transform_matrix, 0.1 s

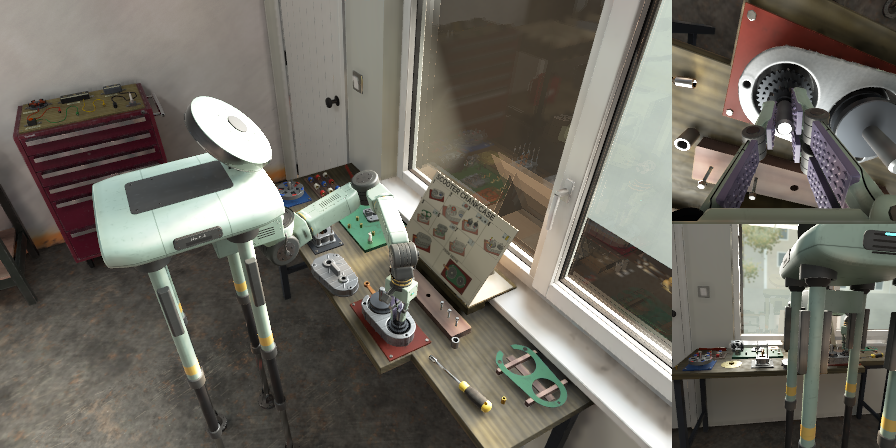R 495 -319 95, 0 0 -100, -34 94 0, 13. Base. Camera -81 -1151 1209, 33 73 -60, 90 -44 -4
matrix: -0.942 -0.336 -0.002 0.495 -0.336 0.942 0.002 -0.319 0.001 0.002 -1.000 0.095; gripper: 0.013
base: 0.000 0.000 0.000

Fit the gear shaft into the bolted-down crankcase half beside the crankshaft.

matrix: -0.942 -0.336 -0.002 0.495 -0.336 0.942 0.000 -0.319 0.002 0.001 -1.000 0.090; gripper: 0.000
